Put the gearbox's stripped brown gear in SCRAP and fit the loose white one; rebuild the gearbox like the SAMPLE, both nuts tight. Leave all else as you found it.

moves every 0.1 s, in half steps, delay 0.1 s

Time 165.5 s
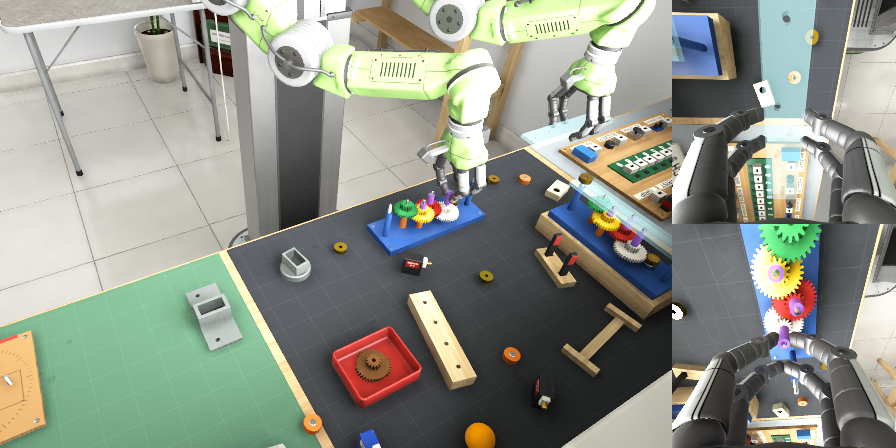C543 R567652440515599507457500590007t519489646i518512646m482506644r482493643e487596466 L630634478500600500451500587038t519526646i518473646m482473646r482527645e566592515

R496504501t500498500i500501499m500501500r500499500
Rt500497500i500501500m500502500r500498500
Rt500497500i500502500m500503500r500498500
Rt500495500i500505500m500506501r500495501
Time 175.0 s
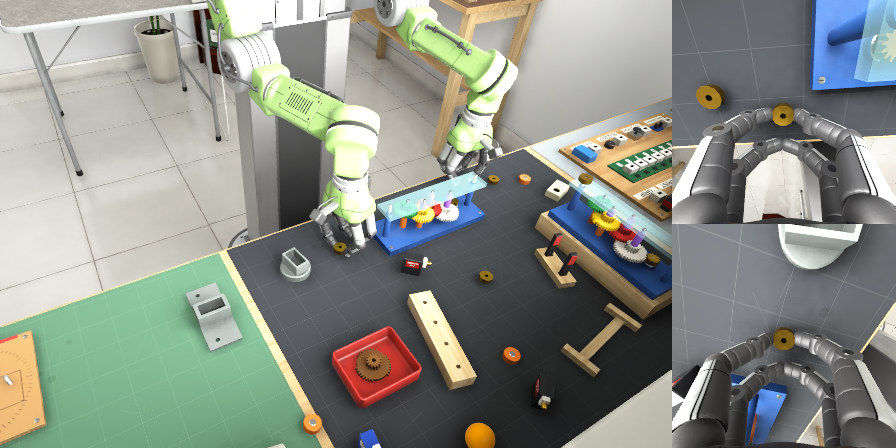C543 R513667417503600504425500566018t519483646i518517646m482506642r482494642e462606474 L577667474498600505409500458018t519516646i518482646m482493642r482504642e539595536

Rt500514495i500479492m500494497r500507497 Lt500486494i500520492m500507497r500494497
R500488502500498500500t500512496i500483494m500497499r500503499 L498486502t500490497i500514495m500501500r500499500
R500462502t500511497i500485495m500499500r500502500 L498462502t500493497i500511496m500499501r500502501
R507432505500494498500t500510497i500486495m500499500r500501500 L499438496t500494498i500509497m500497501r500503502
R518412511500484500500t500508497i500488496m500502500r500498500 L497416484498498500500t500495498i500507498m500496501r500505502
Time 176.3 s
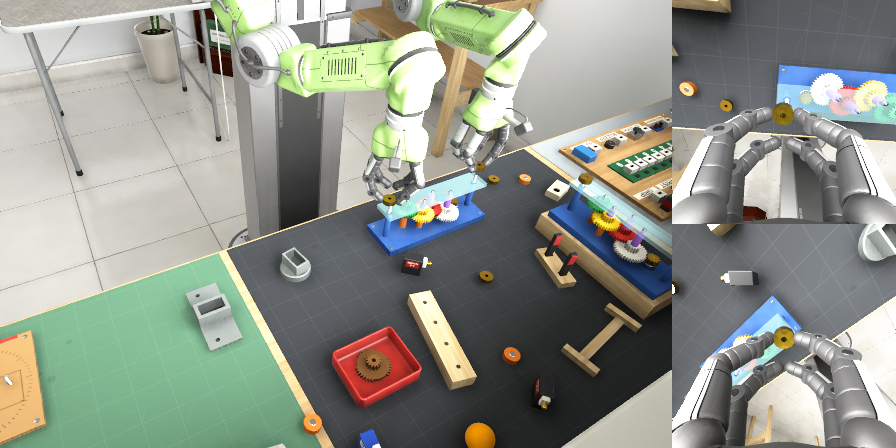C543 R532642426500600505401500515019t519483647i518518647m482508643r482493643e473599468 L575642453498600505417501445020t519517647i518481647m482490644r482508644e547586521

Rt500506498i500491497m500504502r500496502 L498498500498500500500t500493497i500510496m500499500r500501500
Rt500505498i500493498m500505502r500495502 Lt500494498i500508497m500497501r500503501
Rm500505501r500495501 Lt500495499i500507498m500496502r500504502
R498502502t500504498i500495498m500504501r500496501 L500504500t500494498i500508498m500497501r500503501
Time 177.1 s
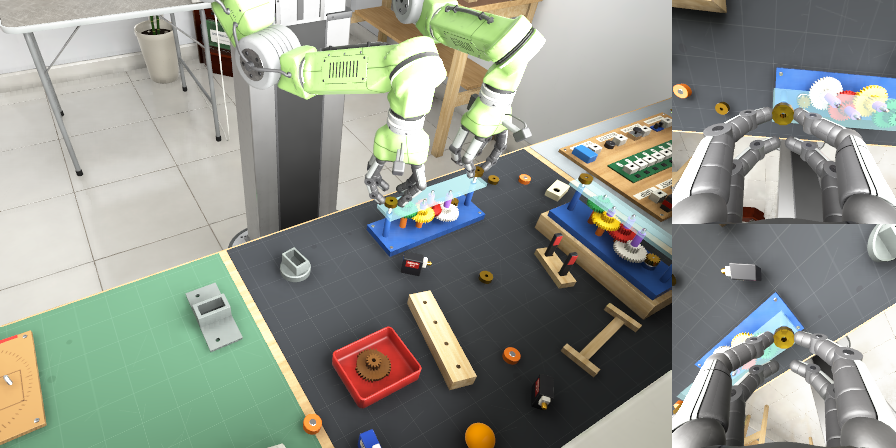C543 R533644427501600505401500513020t519482647i518519647m482514645r482486646e472600468 L575644452497600504417500445020t519516647i518481647m482489644r482509644e547587521

R508504499500572500500t500510496i500486495m500494497r500506497 L509504505498572500500
R511502496500604500500t500508497i500489496m500500501r500500499 L513500506500604500500t500494498i500509497m500501500r500499500
R513502492500614500500t500507498i500491498m500504502r500496502 L515500504500614498500t500493498i500511497m500503499r500497499e503524495
R510502488500618500500t500506498i500492498 L516500499500616498500e503526493
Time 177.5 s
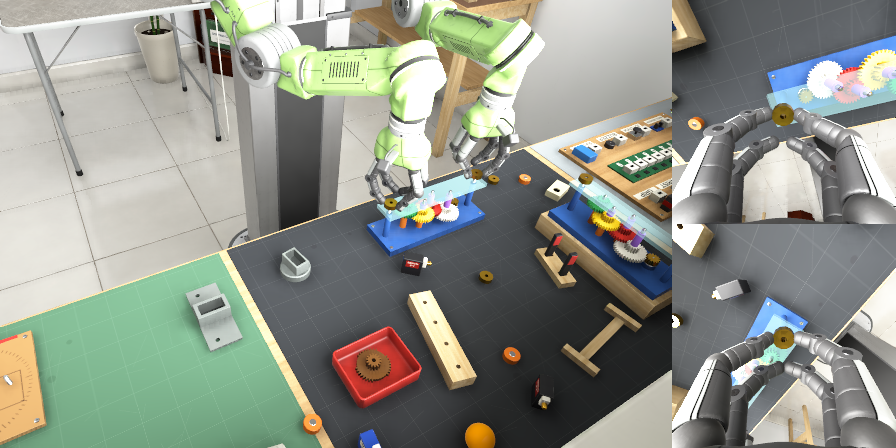C543 R535645426503600504423500564019t519482647i518518647m482508644r482492643e473599468 L577645453500600505400500498020t519517647i518481647m482488645r482510645e547591521

R506500487500618500500 L515500493500614500500i500510497e505522491
R504500487500616500500m500502501r500498501 L513500492500614500500t500494498i500508497m500499500r500501500e505518491
R500502486500616500500 L510500490500616498500t500495498i500506498m500497501r500503501
R496502487500616498500m500501500r500499500 L508500486500616498500i500505498m500496501r500504501
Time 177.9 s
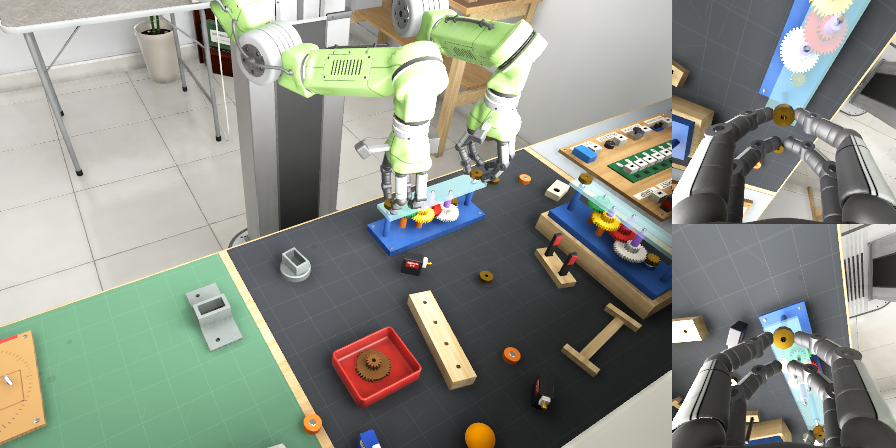C543 R537645423505600500489500599020t519482647i518518647m482511645r482489645e473598468 L580645452503600503425500567020t519517647i518481647m482490644r482508644e548595520

R492500487500616498500 L504500485500616500500t500496499i500504499
R490502488500616500500 L499500484500616500500t500493498i500508498m500501500r500499500
R488502490500616500500t500508498i500491497m500498499r500502499 L497500484500616498500t500490497i500513496m500507498r500493498
R485500495500614500500t500509497i500489496m500496499r500504499 L495498485500616498500t500488495i500515494m500509496r500491496
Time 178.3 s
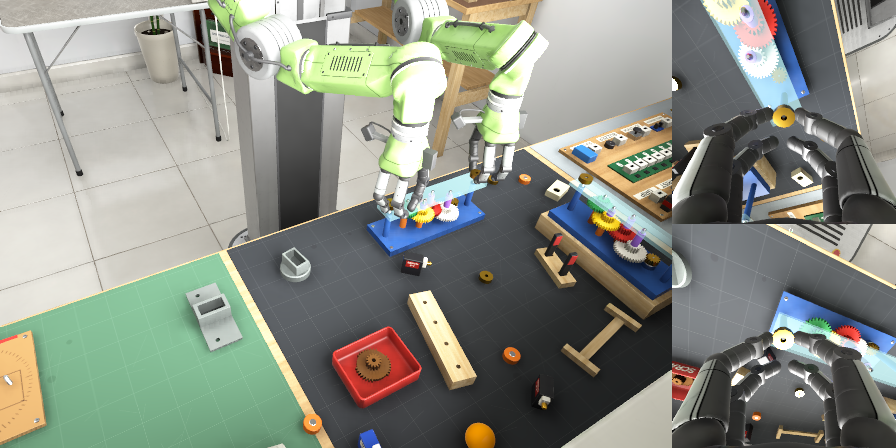C543 R535645419504600496569500573020t519482647i518518647m482512645r482488645e473595468 L581646449505600499503500600020t519517647i518481646m482486645r482512645e548598518

R483502497500614500500t500510497i500488496 L491500485500614500500t500489496i500512496m500506498r500494498
R484502499500616500500t500509497i500489496 L490500488500614500500t499492497i500509497m500499500r500501500
R482500503500616500500t500508497i500491497m500501500r500499500 L486498488500616500500t499493498i500507498m500497502r500503502
R483500507500616500500t500507498i500493498m500503501r500497501 L482498491500618500500t499495498i500505498m500495501r500505501
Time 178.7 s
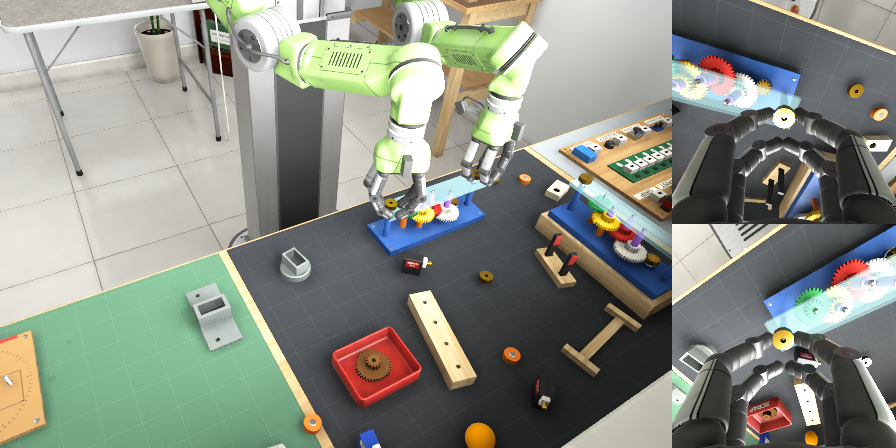C543 R532645418499600495600500496019t518482647i518517647m482508644r482492644e472591468 L580646446503600496578500563019t519517647i518482646m482492643r482506643e548601517

R486500511500616500500t500506498i500494498m500505501r500495501 L481500495498616500500i500504499m500495502r500505502
R488500514500616500500t500505498m500504501r500496501 L482500499498616500500t500495498i500503499m500496501r500504501
R491500516500616500500 L480498503498616500500t500492498i500506498m500501500r500499500
R493500517500616500500t501508497i500490497m500497499r500503499 L481500505500616500500t500489496i500511496m500506497r500494497
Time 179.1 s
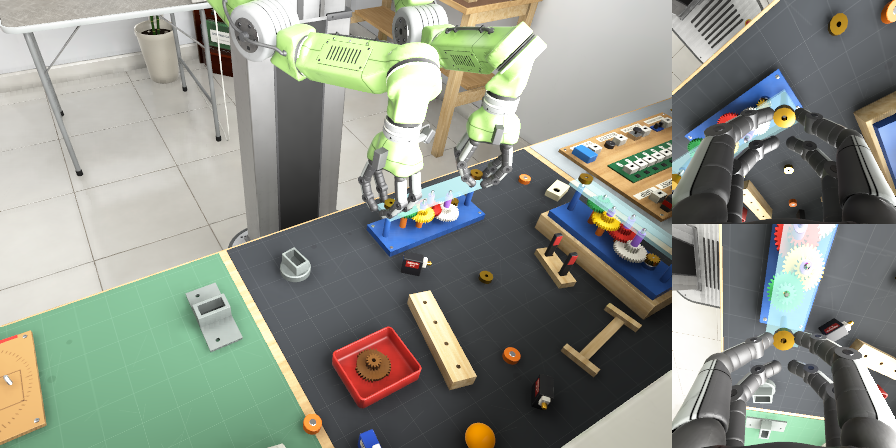C543 R529645420496600497561501421020t518482647i518518647m482512645r482488645e471587469 L577646445499600495598500481020t519518647i518482646m482487645r482511645e549603517

R495500517500616500500t501512496i500485495m500492497r500508497 L483500509500616500500t499486495i500515495m500511496r500490496
R499500518498616500500t501514495i500480492m500488495r500512495 L486500513500616500500t499488495i500514495m500507497r500493497
R503500518500616500500t500513495i499481493m500492497r500508497 L487500517500614500500t499489496i500513495m500502499r500498499
R507500515500616500500t500506498i500490497m500499500r500501500 L491500516500614502500t500495498i500506498r500499500
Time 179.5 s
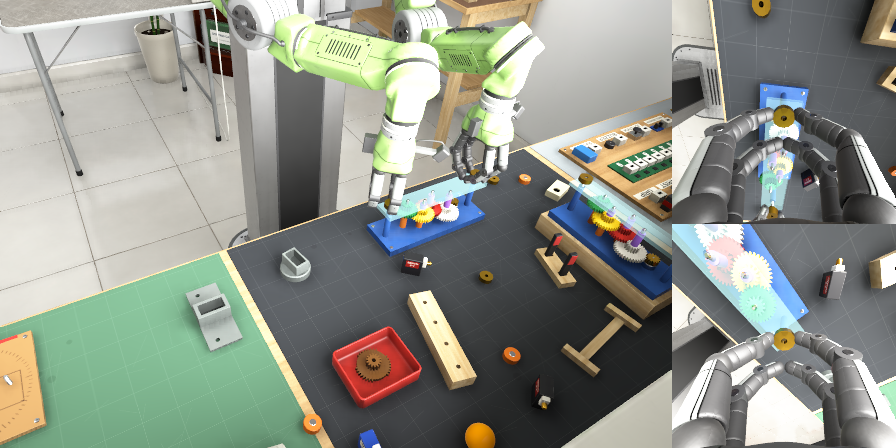C543 R528645424495600501469500405019t519484647i518518647m482506642r482494643e470581470 L574646447496600498539499408019t519517647i518482646m482493643r482506643e548605517

R508500513500614500500t500499500i500499500m500503501r500497501 L493500517500616502500t501500500i500499500m500499500r500501500
R508502511500588500500t500498500i500501500m500504501r500496501 L495500515500590500500t500501500m500499500r500501500
R503502506500544500500t500498500i500502500m500504501r500496501 L495500509500544500500t500502500i500499500m500498500r500502500
R496502501500486500500t500498500i500502500m500504501r500496501 L498498500500484500500t500502500i500498500m500497500r500503500
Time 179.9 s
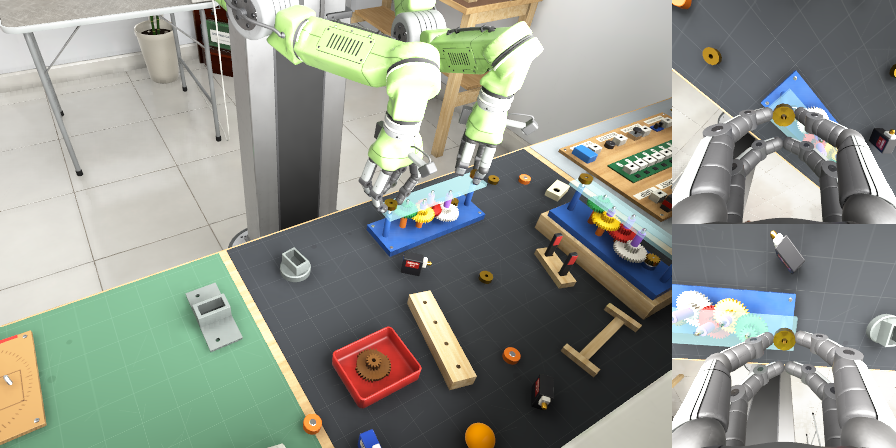C543 R530646426497600505414500449023t518481647i518520647m482509644r482491644e470577470 L573646450495600501469499405022t519519647i518480646m482491643r482507643e548606518

R491500493500428498500t500497499i500502499m500504500r500496500e500502500 L499498492502428500500t500503500i500498500m500497500r500503500e503500493
R488498490500394500500t500495499i500504499m500509501r500490501 L500498486500394500500t500505500i500495500m500491502r500511502e503496493
R490498488500386500500t500497500i500503500m500510502r500490502 L503498483500384500500i500497500m500490503r500512503
R493498485500384500500i500502500m500509502r500491502 L506498487500384500500t499502500m500490503r500511503
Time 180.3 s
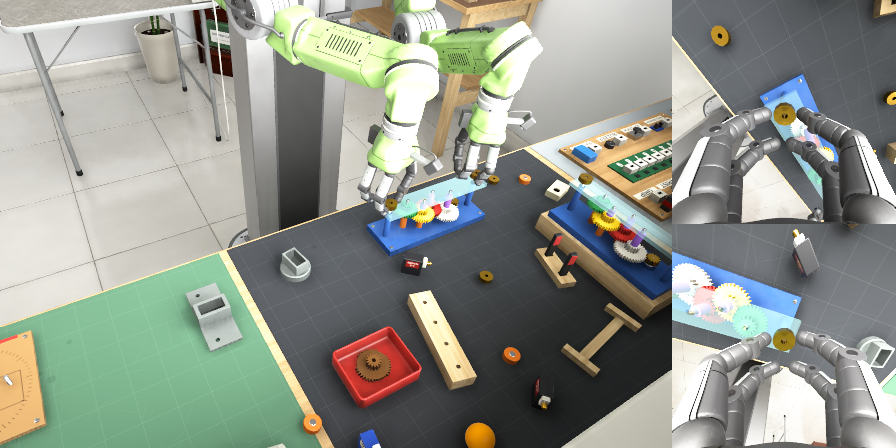C543 R529646425495600503444500417028t518478646i518522647m482514644r482486644e470578470 L573646448495600499513500401028t519522647i518478646m482487643r482511643e548605517

R495500485500382500500 L508500488500384500500r500507502
R501498484500384500500m500503501r500497501 L510498490498384500500m500496501r500504501
R504498485500384500500 L513498494498384500500
R506498487500384498500 L516498497500384500500r500502500
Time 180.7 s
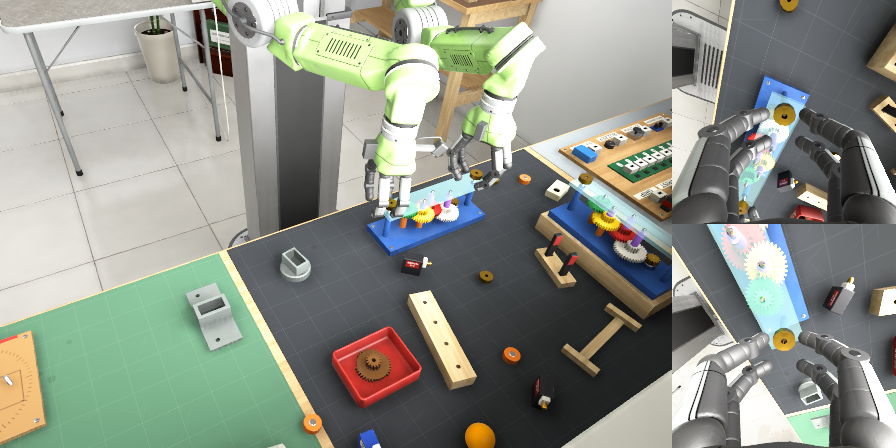C543 R528646421495600498538500407032t518476647i518524647m482523646r482477646e471582469 L576645445497600495590500456032t518524647i518476647m482477646r482522646e548602517

R510498488500382498500r500499500 L516498499500384500500
R513500492500384500500 L517498503500384500500e500494500
R515500495500382500500e506512497 L516500507500382500500e500496502
R516498499500382500500 L512500510500384500500
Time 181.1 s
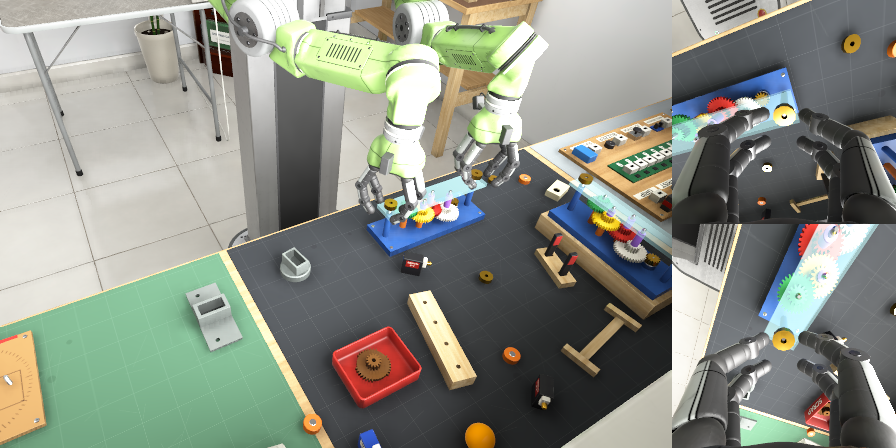C543 R531646418498600496591500460032t518476647i518524647m482523647r482476647e471586469 L579645445501600495595500530032t518524647i518476647m482477646r482524646e549600517

R515498504498384500500 L510498512500384500500
R514500508500384498500 L507500517500384500500
R514500510500384500500 L505498517500384500500
R512498512500384500500 L501498518500384500500
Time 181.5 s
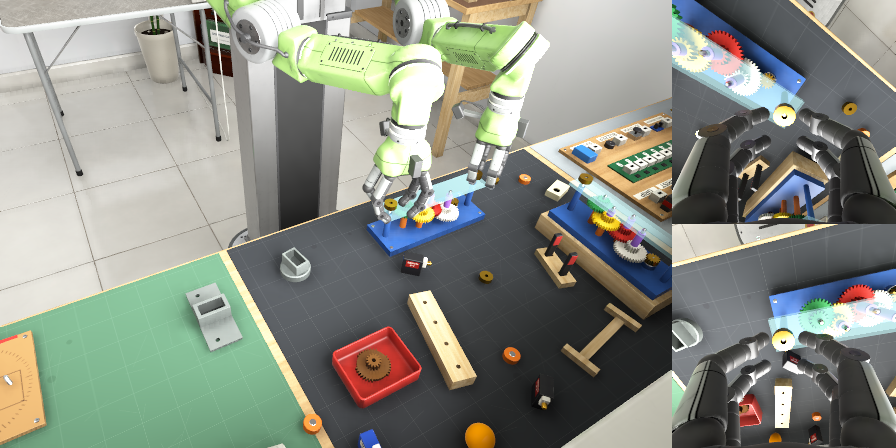C543 R534646419502600496590500544032t518476647i518524647m482523647r482476647e472588468 L582646447504600498538500593032t518524647i518476647m482477646r482524646e548598518

R509498515500384500500e502504500 L497498517500384500500e499488504
R505498515500382498500 L495500517500384500500
R501500518500384500500 L491498516500384500500
R497500519500384500500 L486500515500382500500
